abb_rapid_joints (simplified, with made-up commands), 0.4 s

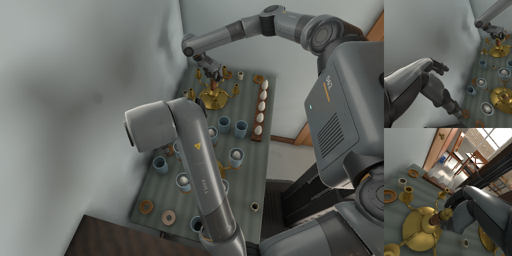R joints 29 66 -42 75 92 -107 -151, 426 -486 182, 0 0 -100, -94 33 0, 34, tips 17 21 123, 26 72 124, 6 72 125, -13 40 67. L joints 54 35 -22 114 65 -96 12, 559 48 524, 0 -1 -100, -62 78 -1, 96, tips 17 13 122, 29 -106 123, 6 -107 125, -13 -40 67. Torso joints 849. Base. Camera 394 319 1018, 12 -51 -86, -99 -9 -8
T_ROB_R: MoveAbsJ [29.3,66.5,-41.9,75.2,91.7,-106.5,-151.4], v10, fine, tool0;
T_ROB_R: g_MoveTo 34.0;
T_ROB_R: Set_thumb [16.9,21.3,123.2];
T_ROB_R: Set_index [25.8,71.7,124.5];
T_ROB_R: Set_middle [5.6,71.9,124.6];
T_ROB_R: Set_ring [-13.1,40.4,66.6];
T_ROB_L: MoveAbsJ [53.6,35.3,-22.3,113.5,65.1,-95.8,11.8], v10, fine, tool0;
T_ROB_L: g_MoveTo 96.0;
T_ROB_L: Set_thumb [16.9,13.0,121.8];
T_ROB_L: Set_index [29.1,-106.0,123.5];
T_ROB_L: Set_middle [5.6,-106.9,124.6];
T_ROB_L: Set_ring [-13.1,-40.1,67.0];
Set_torso [849.2];
Set_base [0.0,0.0,0.0];

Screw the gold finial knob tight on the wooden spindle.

T_ROB_R: MoveAbsJ [29.4,66.6,-42.9,76.9,89.6,-107.0,-155.0], v20, fine, tool0;
T_ROB_R: Set_thumb [17.1,21.3,123.2];
T_ROB_R: Set_index [26.3,71.7,124.5];
T_ROB_R: Set_middle [5.6,72.5,124.6];
T_ROB_R: Set_ring [-13.3,40.4,66.7];
T_ROB_L: MoveAbsJ [53.6,35.3,-22.3,113.4,65.1,-95.7,11.7], v10, fine, tool0;
T_ROB_L: Set_thumb [16.9,12.7,122.0];
T_ROB_L: Set_ring [-12.9,-40.2,66.9];
